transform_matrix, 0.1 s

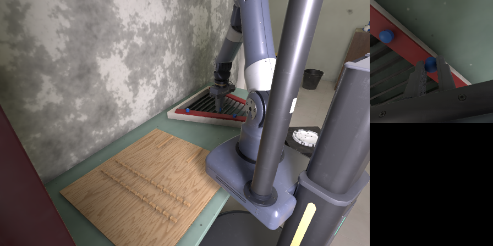R 411 -146 108, 0 1 -100, -11 99 1, 19. Base. Camera -269 546 615, 70 -49 -53, -59 -81 -3
matrix: -0.994 -0.114 0.000 0.411 -0.114 0.993 0.010 -0.146 -0.001 0.010 -1.000 0.108; gripper: 0.019
base: 0.000 0.000 0.000

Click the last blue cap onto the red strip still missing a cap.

matrix: -0.994 -0.113 0.001 0.417 -0.113 0.994 0.004 -0.200 -0.001 0.004 -1.000 0.109; gripper: 0.000
